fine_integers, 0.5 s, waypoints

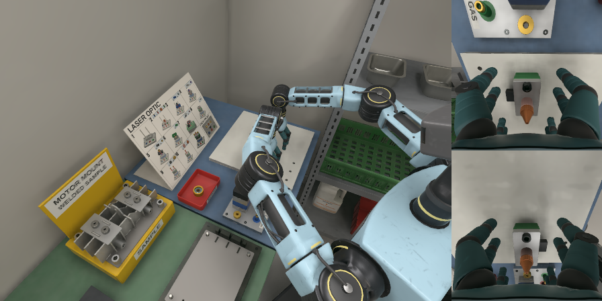R 594 -154 66, -1 0 -100, -89 -46 1, 93, tips 19 -54 131, 19 55 132, -19 55 132, -19 -55 132. L 538 -45 65, 0 0 -100, 89 45 0, 92, tips 18 54 131, 19 -54 132, -19 -54 132, -19 55 132. Base. Camera 80 473 825, 56 -41 -72, -59 -81 0
59377,-15392,6574,26794,-16266,-112,9313,1852,-5417,13136,1857,5516,13172,-1857,5512,13166,-1857,-5522,13178,53788,-4492,6452,16456,26754,48,9167,1846,5397,13128,1857,-5390,13173,-1857,-5435,13164,-1857,5476,13160,0,0,0

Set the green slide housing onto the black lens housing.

59408,-15439,2039,26794,-16262,-87,6818,1852,-3908,13166,1857,3879,13212,-1857,3831,13207,-1857,-3802,13208,53830,-4562,2043,16444,26745,68,3642,1847,2406,12898,1857,-1316,12639,-1857,-1260,12631,-1857,1398,12737,24,-4,-4
